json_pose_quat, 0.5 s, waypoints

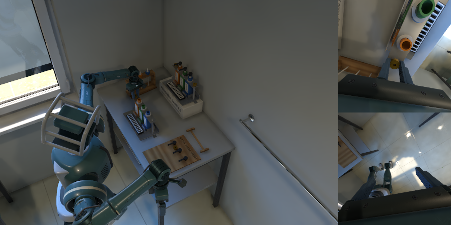R 362 -317 472, 0 0 -100, 0 -100 0, 110. L 328 654 147, 0 1 -100, -85 -52 0, 24. Base. Camera 282 -953 1640, 12 68 -72, 99 -16 1
{"right": {"position": [0.362, -0.317, 0.472], "rotation": [0.000, -1.000, 0.000, 0.000], "gripper": 0.110}, "left": {"position": [0.328, 0.654, 0.147], "rotation": [0.002, -0.872, 0.489, 0.002], "gripper": 0.024}, "base": [0.000, 0.000, 0.000]}

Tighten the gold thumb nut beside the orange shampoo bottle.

{"right": {"position": [0.362, -0.316, 0.472]}, "left": {"rotation": [0.001, -0.485, 0.875, 0.001], "gripper": 0.014}}
